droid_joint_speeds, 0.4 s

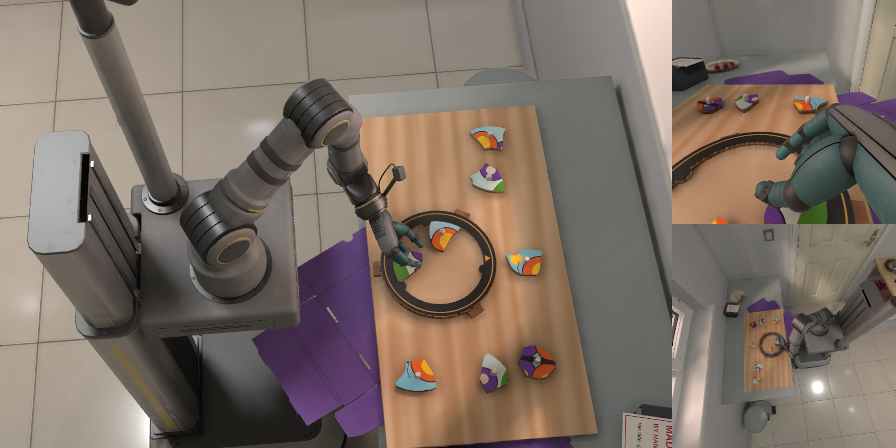R joints -28 45 9 127 96 -66 52, 407 36 838, 73 -18 -66, -22 -98 3, 16, tips 13 19 105, 12 59 106, 6 37 62. Torso joints 567. Base. Camera 247 -712 2503, 0 44 -90, 100 -7 -3

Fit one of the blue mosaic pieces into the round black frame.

[0.10, -0.07, -0.30, 0.21, -1.12, 0.28, 0.20, 0.79, 0.000, 0.000, 0.000, 0.000, 0.000, 0.000, 0.000, 0.000, 0.000, 0.000, 0.000, 0.000, 0.000]
